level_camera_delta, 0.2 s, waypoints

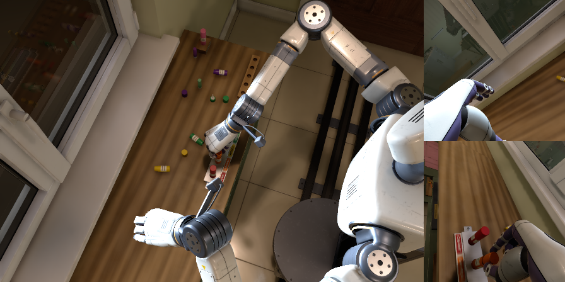R 30 1291 524, -2 100 1, -86 -1 -51, 9, tips 15 29 124, 16 60 126, 7 45 63, -10 43 56, -22 42 51. L -97 972 204, 0 100 0, 94 0 -33, 96, tips 15 12 123, 21 -106 124, 4 -106 125, -13 -107 122, -28 -104 102. Base. Camera 2144, 1 92 40, 100 -1 0

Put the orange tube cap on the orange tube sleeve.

R500506500500500500498t500499500i500499500m500500500r500500500l501500500 L500500500 B500500500
